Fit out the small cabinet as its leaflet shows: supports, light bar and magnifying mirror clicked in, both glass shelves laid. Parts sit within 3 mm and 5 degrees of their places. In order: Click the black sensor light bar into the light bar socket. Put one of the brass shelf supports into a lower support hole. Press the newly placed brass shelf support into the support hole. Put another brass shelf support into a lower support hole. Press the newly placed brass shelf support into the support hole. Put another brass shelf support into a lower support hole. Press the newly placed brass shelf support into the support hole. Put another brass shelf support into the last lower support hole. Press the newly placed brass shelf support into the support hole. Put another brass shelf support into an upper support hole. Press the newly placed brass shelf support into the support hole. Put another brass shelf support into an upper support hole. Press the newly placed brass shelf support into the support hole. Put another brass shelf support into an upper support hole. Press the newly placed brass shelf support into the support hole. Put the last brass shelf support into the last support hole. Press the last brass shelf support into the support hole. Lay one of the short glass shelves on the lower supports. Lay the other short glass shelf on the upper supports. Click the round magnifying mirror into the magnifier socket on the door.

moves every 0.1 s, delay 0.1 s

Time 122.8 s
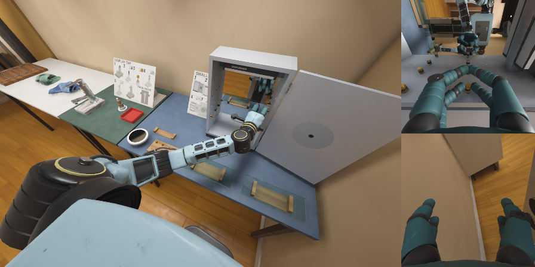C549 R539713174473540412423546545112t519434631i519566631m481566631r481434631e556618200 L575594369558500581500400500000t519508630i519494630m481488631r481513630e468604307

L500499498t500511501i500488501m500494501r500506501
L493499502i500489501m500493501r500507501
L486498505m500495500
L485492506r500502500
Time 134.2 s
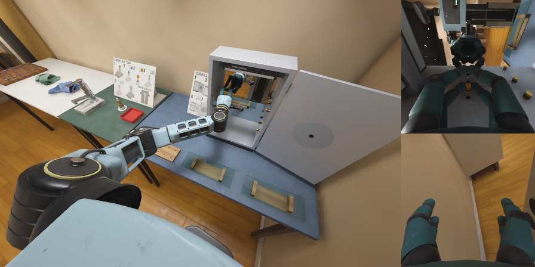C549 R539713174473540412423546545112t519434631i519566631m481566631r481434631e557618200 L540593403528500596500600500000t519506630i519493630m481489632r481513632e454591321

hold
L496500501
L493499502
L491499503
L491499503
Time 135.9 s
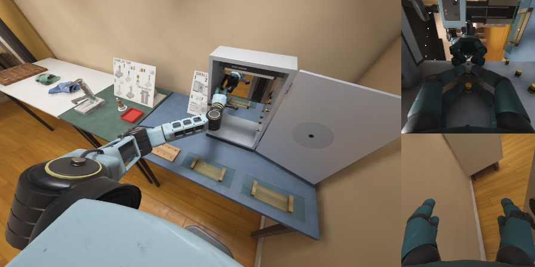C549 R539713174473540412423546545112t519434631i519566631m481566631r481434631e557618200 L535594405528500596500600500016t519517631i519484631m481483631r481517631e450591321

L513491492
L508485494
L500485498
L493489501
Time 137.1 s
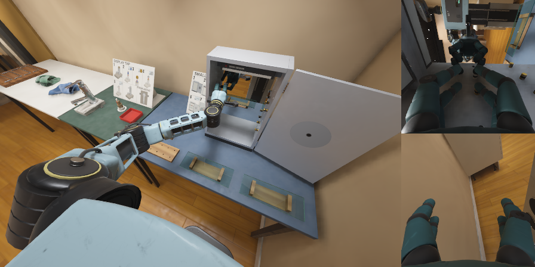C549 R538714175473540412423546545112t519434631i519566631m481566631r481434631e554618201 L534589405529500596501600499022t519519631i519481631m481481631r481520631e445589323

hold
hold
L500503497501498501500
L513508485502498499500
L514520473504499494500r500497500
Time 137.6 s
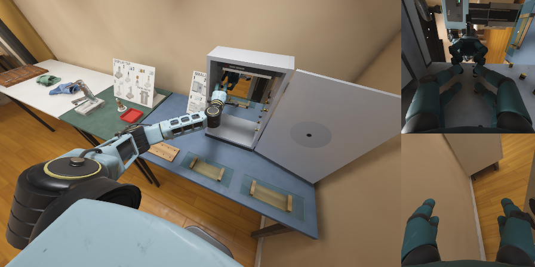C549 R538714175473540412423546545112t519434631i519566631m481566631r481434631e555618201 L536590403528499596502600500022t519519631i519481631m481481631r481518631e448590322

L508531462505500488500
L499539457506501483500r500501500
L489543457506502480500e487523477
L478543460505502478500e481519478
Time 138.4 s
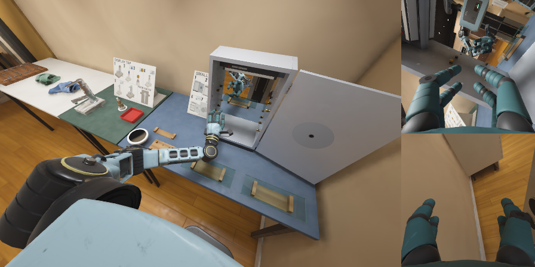C549 R539713174473540412423546545112t519434631i519566631m481566631r481434631e557618200 L525614380526480594546589506022t519519631i519481631m481481631r481519631e441602308

L442523487496502476500
L437519492494502477500e457486491
L433516497492503477500
L432515499491503477500
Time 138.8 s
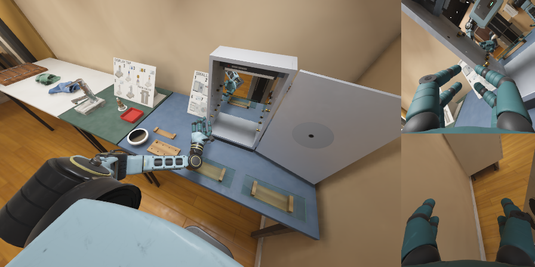C549 R539713174473540412423546544112t519434631i519566631m481566631r481434631e557618200 L505621377524480595568573499022t519519631i519481631m481481631r481519631e427599305

L432515500490503478500
L433516499489503479500
L434518499487504480500
L436519499486504481500
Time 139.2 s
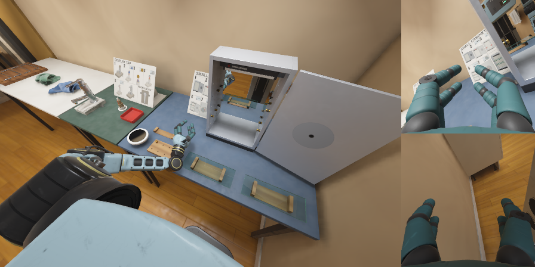C549 R540713174473540412423546545112t519434631i519566631m481566631r481434631e557618200 L483627377525487596583554486022t519519631i519481631m481481631r481519631e413589302

L439521499485505482500
L442522498484505483500
L445523498484506484500
L448523497484506485500
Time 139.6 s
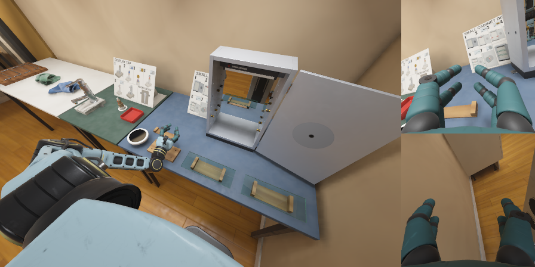C549 R540713174473540412423546545112t519434631i519566631m481566631r481434631e557618200 L463635377530499595591532472022t519519631i519481631m481481631r481519631e404577302

L450524497484506486500
L454524497484506487500
L458524497485506488500
L465523497487505490500
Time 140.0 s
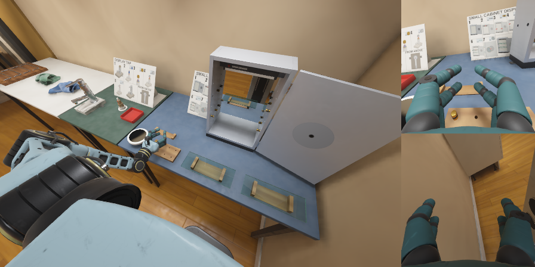C549 R540713174473540412423546545112t519434631i519566631m481566631r481434631e557618200 L447644376538511592591512461022t519519631i519481631m481481631r481519631e401570302

L472523497490504492500
L482523498493503495500
L490522499
L496516499
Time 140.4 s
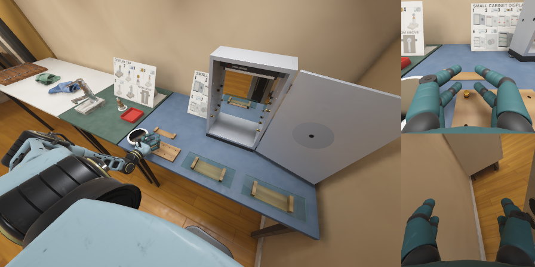C549 R540713174473540412423546545112t519434631i519566631m481566631r481434631e557618200 L440652376543516589590501456022t519519631i519481631m481481631r481519631e402573301

L499509499
L500504499
hold
hold
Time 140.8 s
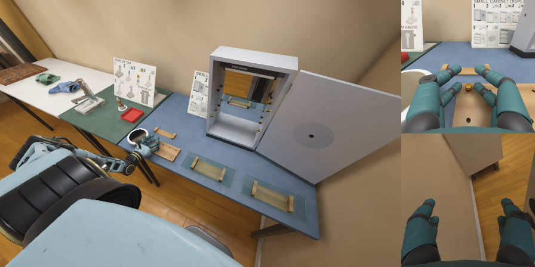C549 R540713174473540412423546545112t519434631i519566631m481566631r481434631e557618200 L439655376543517589590501456022t519519631i519481631m481481631r481519631e402575300

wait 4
L501498500
hold
hold
L501499499
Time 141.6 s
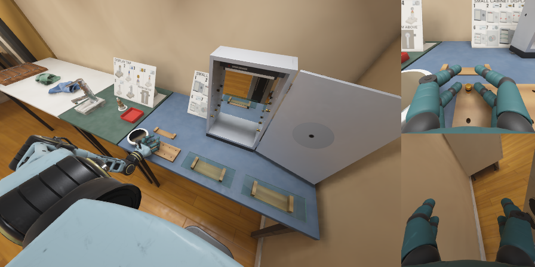C549 R540713174473540412423546545112t519434631i519566631m481566631r481434631e557618200 L440654376543517589590501456022t519519631i519481631m481481631r481519631e402575300

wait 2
Lt500495500i500506500m500506500r500495500
L501500499
Lt500495500i500506500r500495500
Lt500495500i500506500m500506500r500495500
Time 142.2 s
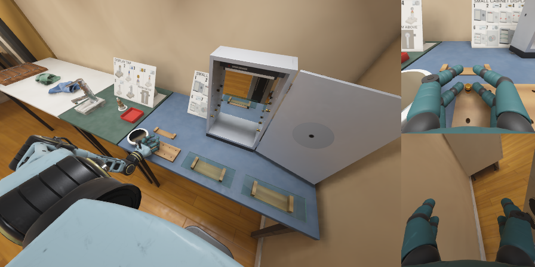C549 R540713174473540412423546545112t519434631i519566631m481566631r481434631e557618200 L440655376543517589590501456012t519514631i519486631m481486631r481515631e402575300

Lt500495500i500506500m500506500r500495500
Lt500495500i500506500m500506500r500495500
Lt500495500i500506500m500500499r500499500
Lt500495500i500505500m500500499
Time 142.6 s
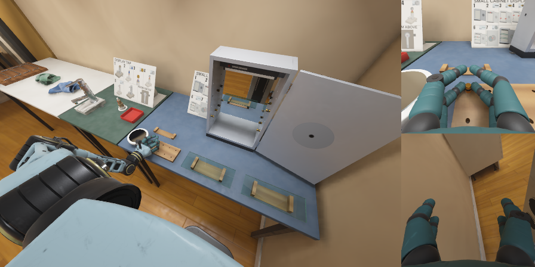C549 R540713174473540412423546545112t519434631i519566631m481566631r481434631e557618200 L440655376543517589590501456000t519508631i519492631m481488632r481513632e402575300

Lt500498499i500504498m500507497r500493497
Lt500496497i500508495m500513495r500488495
Li500507496m500512496r500489496
Lt500499499i500503498m500508498r500493498
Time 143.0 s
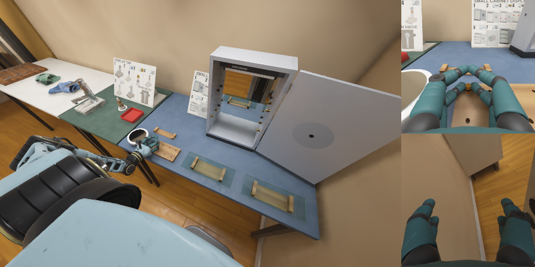C549 R540713174473540412423546545112t519434631i519566631m481566631r481434631e557618200 L440655376543517589590501456000t519507630i519495630m481489631r481512631e402575300

hold
hold
L501498499
L501491499
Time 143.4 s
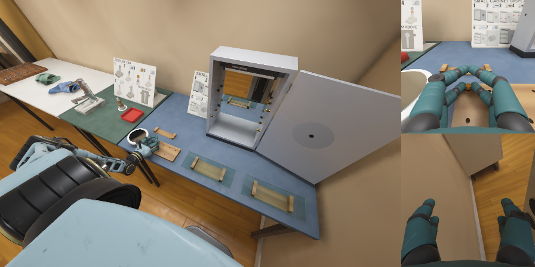C549 R540713174473540412423546545112t519434631i519566631m481566631r481434631e557618200 L440655376543517589590501456000t519507630i519494630m481489632r481513632e402575300

L501483499
L504479497501499500500
L509480496502498501500
L517485494505496503500
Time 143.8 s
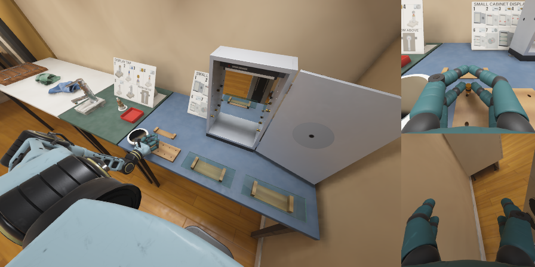C549 R540713174473540412423546544112t519434631i519566631m481566631r481434631e557618200 L441649375542517589590502457000t519507630i519494630m481489632r481513632e401570301

L525490491507494505500
L535494488510492507500e506517499
L542496486512490509500
L548497485514489511500
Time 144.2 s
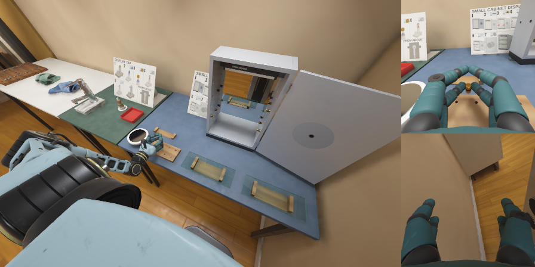C549 R540713174473540412423546544112t519434631i519566631m481566631r481434631e557618200 L451646372533510594593512466000t519507630i519494630m481489632r481513632e402574301

L552496485514489512500
L555493487514490514500
L557490491514491516500
L557487494514492518500
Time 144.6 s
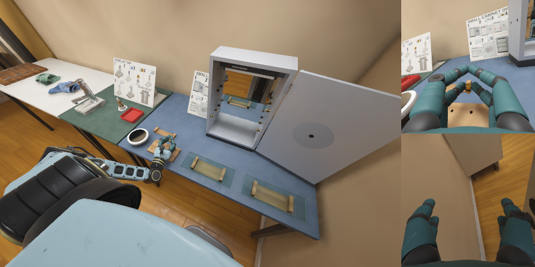C549 R540713174473540412423546545112t519434631i519566631m481566631r481434631e557618200 L468644368521498598593531481000t519507630i519494630m481489632r481513632e409588298

L556484497513493520500
L555481500511495521500
L553479502510496522500e530521506
L551477505509497522500e529515509
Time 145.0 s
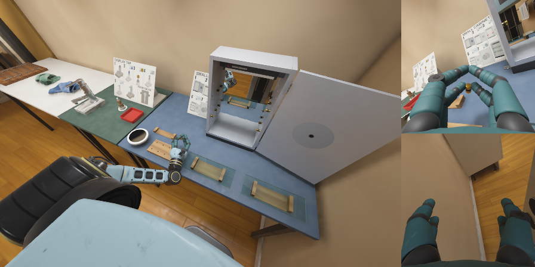C549 R539713174473540412423546545112t519434631i519566631m481566631r481434631e557618200 L486638368515488598584553494000t519507630i519494630m481489632r481513632e420599298

L549475507508498523500
L548474509507499523500
L547473510506500524500
L545471511505500524500
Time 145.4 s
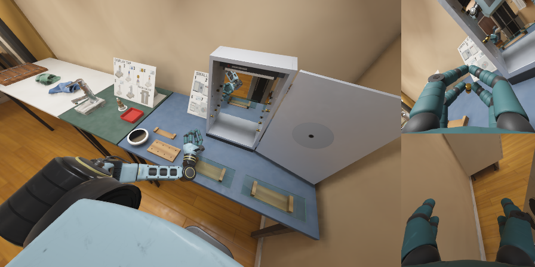C549 R539713174473540412423546545112t519434631i519566631m481566631r481434631e557618201 L503630370516483597567574502000t519507630i519494630m481489632r481513632e429603301

L544470512505501524500
L543468513504501524500
L543467514503501524500
L542464515503501524500e521495519
